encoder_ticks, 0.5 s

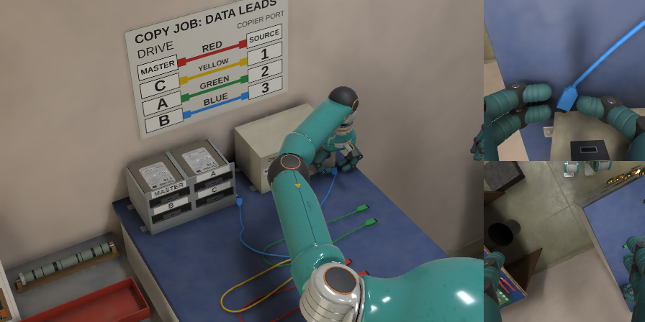R joints 162 73 -77 101 140 -115 -14, 334 -163 324, 0 0 -100, 0 100 0, 126, tips 0 -75 146, 12 74 147, -12 74 147. L joints 119 41 -79 52 -87 90 146, 676 137 5, 7 3 -100, -32 95 0, 23, tips 0 20 129, 12 -20 130, -12 -20 130. Torso joints 380. Base. Camera -852 406 1290, 78 -1 -63, -4 -100 -4
3888,2875,1172,3193,3636,737,1888,126,0,-75,146,12,74,147,-12,74,147,3397,2512,1148,2639,1064,3070,3708,23,0,20,129,12,-20,130,-12,-20,130,380,0,0,2048

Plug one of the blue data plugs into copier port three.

3887,2874,1171,3192,3635,737,1887,126,0,-75,146,12,74,147,-12,74,147,3389,2508,1146,2634,1060,3060,3705,23,0,21,130,12,-19,131,-12,-20,131,380,0,0,2048
